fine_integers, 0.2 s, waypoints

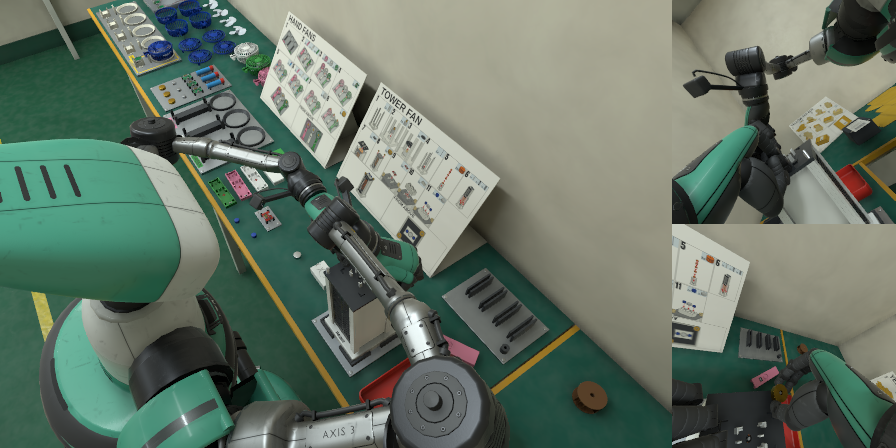R 426 -93 248, -1 0 -100, 85 -53 0, 19, tips 16 28 124, 24 64 127, 6 60 125, -10 42 56, -22 42 51. L 378 -1 239, 0 -71 -71, 2 71 -71, 0, tips 21 -44 80, 17 -51 125, 6 -43 75, -10 -40 66, -22 -39 60. Base. Camera 117 -419 985, 31 53 -79, 83 -55 -4
42579,-9301,24787,-27434,-15253,68,1873,1635,2828,12445,2399,6353,12657,590,6049,12486,-1014,4169,5596,-2200,4171,5062,37824,-82,23912,255,28922,-12024,0,2136,-4430,8042,1668,-5089,12533,608,-4339,7467,-970,-4035,6621,-2202,-3888,5985,0,0,0

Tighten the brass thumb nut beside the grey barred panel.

42798,-9398,24854,-23670,-20629,78,2320,1565,2614,12463,2301,6435,12656,590,6265,12489,-1032,4128,5582,-2137,4186,5135,37922,-243,23354,227,28969,-11942,0,2151,-4408,8024,1660,-5030,12445,618,-4308,7543,-953,-3995,6671,-2199,-3895,5986,-1,8,1
